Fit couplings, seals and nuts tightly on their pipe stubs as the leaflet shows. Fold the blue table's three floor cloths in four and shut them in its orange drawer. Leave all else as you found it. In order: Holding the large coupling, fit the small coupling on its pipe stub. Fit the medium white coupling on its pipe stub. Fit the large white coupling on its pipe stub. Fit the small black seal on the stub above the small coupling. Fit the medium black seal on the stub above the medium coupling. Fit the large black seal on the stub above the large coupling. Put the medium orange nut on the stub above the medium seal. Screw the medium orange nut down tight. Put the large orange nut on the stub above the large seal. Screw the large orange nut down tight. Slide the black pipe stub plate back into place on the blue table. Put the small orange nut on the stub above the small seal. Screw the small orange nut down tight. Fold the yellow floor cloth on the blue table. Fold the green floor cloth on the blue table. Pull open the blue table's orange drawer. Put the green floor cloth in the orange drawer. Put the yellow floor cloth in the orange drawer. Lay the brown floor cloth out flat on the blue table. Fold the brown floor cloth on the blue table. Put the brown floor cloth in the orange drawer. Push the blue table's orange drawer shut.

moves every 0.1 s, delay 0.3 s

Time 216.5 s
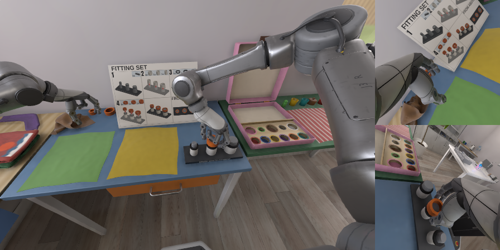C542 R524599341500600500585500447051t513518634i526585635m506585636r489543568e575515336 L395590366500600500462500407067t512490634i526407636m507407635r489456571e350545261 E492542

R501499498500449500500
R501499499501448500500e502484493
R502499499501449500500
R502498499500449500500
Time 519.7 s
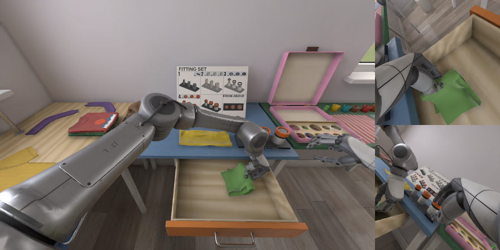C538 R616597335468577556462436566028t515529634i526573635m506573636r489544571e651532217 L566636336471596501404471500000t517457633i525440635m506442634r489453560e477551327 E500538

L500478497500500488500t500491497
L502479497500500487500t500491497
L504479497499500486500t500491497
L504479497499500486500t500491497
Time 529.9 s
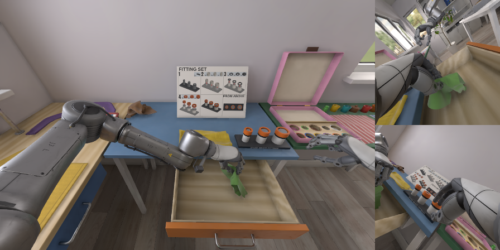C538 R617597335468577556462436566028t515529634i526573635m506573636r489544571e651533218 L547623333537593500407537500000t517457633i525440635m506442634r489453560e422559332 E500538

Lt500492497
L494502499t500492497
L488505500t500491497
L485507500t500491497
L485507500t500491497
L485507500t500491497
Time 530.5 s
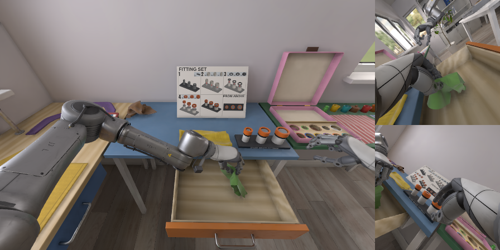C538 R617597335468577556462436566028t515529634i526573635m506573636r489544571e651533218 L546624333537593500407537501000t517457633i525440635m506442634r489453560e421559332 E500538

L485506500t500491497
L490504500t500492497
Lt500492497
Lt500491497
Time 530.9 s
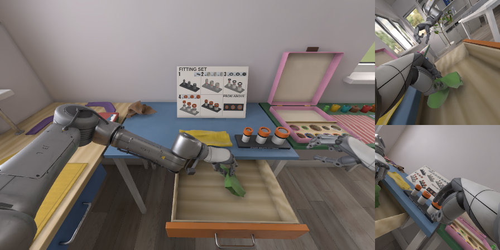C538 R617597335468577556462436566028t515529634i526573635m506573636r489544571e651533218 L540627333537593500407537501000t517457633i525440635m506442634r489453560e416562331 E500538

Lt500491497
Lt500491497
Lt500491497
L498499499t500492497
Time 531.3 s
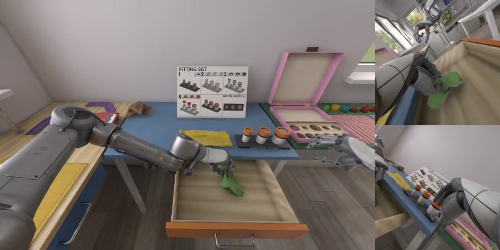C538 R617597335468577556462436566028t515529634i526573635m506573636r489544571e651533218 L539628333537593500407537501000t517457633i525440635m506442634r489453560e414562330 E500538

L494502500t500492497
L490505500t500491497
L488507500t500491497
L487508500t500491497
L487508500t500491497
L488507500t500491497
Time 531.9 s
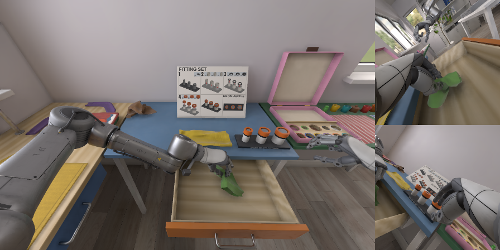C538 R617597335468577556462436566028t515529634i526573635m506573636r489544571e651533218 L537629334537593500407537501000t517457633i525440635m506442634r489453560e412563329 E500538

L492504500t500492497
Lt500492497
Lt500491497
Lt500491497
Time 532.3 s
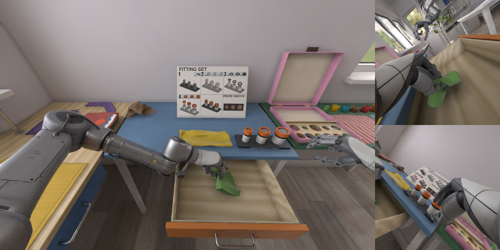C538 R617597335468577556462436566028t515529634i526573635m506573636r489544571e652533218 L532632334537593500407537501000t517457633i525440635m506442634r489453560e408565328 E500538

Lt500491497
Lt500491497
Lt500491497
Lt500492497
Lt500492497
Lt500491497
Lt500491497
Lt500491497
Lt500491497
L499500499t500492497
L497502500500500501500t500492497
L494505500500499503500t500491497
L493506500500499505500t500491497
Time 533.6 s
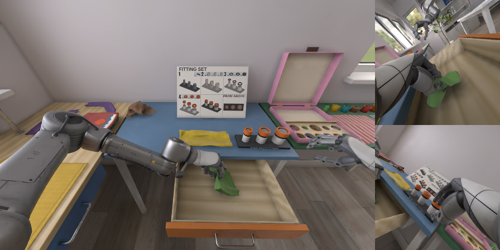C538 R617597335468577556462436566028t515529634i526573635m506573636r489544571e651533218 L531633334537593500407537501000t517457633i525440635m506442634r489453560e408565327 E500538

L493506500500500505500t500492497
L494503500t500496498i500502499m500500499r500501501
L496501499t499505500i500494500m500492500r500502505
L497500499t498513501i500487501m500486501r500503510
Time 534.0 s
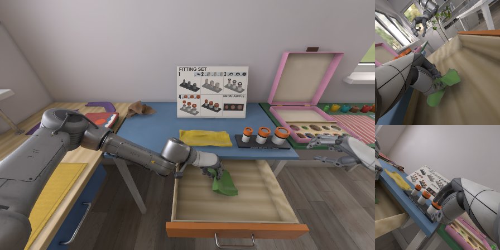C538 R617597335468577556462436566028t515529634i526573635m506573636r489544571e652533218 L529635334533594500406533500000t517457633i525440635m506442634r489453560e408564328 E500538

L497499499t497515502i500487501m500487502r500502509
L497499499t498510501m500492501
L497499499
hold
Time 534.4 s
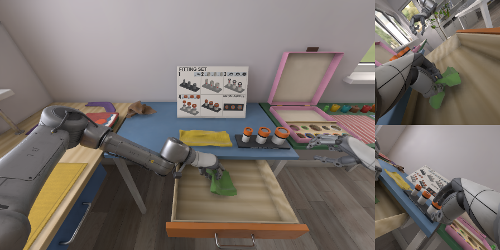C538 R617597335468577556462436566028t515529634i526573635m506573636r489544571e652533218 L528636334531595500405531500019t516466634i525431635m506431635r489457568e408562328 E500538

L498499499
L494496499
L487492499
L484489499
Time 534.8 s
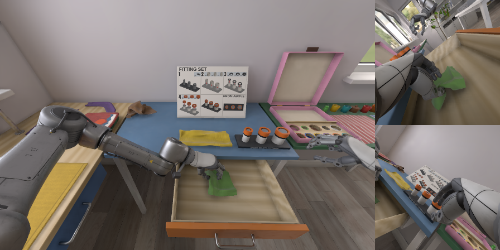C538 R617597335468577556462436566028t515529634i526573635m506573636r489544571e652533218 L527636334531595500405531500030t515472634i525426636m506426636r489457571e408562328 E500538

L484489498500500501500
L487484498500500502500
L490478498500500504500
L494471499500500506500
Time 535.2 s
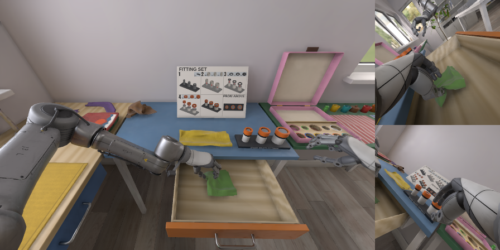C538 R617597335468577556462436566028t515529634i526573635m506573636r489544571e652533218 L522633334531595500405531500030t515472634i525426636m506426636r489457571e404559327 E500538

L496466499500500508500
L498463498500500509500
L498463498500500509500
L498463498500501509500
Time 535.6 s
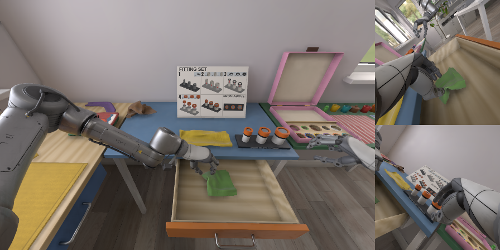C538 R617597335468577556462436566028t515529634i526573635m506573636r489544571e652533218 L518624334525597500403525500030t515472634i525426636m506426636r489457571e403545327 E500538

L498464499500500509500
L499475499500500507500
L499489499
hold
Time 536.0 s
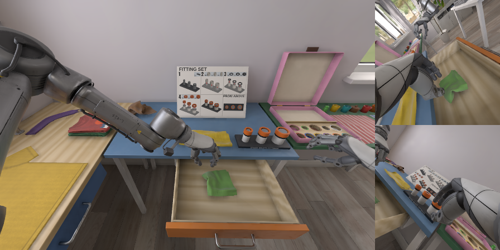C538 R617597335468577556462436566028t515529634i526573635m506573636r489544571e652533217 L517608334513599501401513500030t515472634i525426636m506426636r489457571e412517325 E500538

hold
L504513499500500501500t500498500i500502500m500501500
L510526499500500503500t501494500i500505500m500505500
L512533499500500503500i500506500m500505500
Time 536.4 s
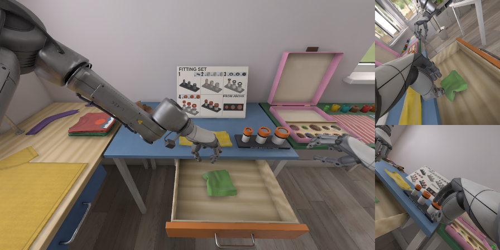C538 R617597335468577556462436566028t515529634i526573635m506573636r489544571e651533218 L517604334509600500400509500030t515472634i525426636m506426636r489457571e418504321 E500538

L511531501500500503500t501495500i500506500m500506500
L510531500500500503500t501496500i500505500m500505500
L510531499501500503500t500496499i500503499m500502499
L508528499501500502500t500499500i500501500m500502500
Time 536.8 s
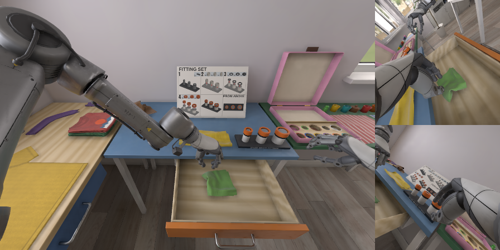C538 R617597335468577556462436566028t515529634i526573635m506573636r489544571e651533218 L520615334505600500400505500020t516467634i525432636m506431636r489457571e423511325 E500538

L505524500500500502500i500501500m500501500
L502520500t500496499i500503499m500503499r500500499
L500516499t500499500i500501500m500501500r500499500
L498515499i500499500r500500501
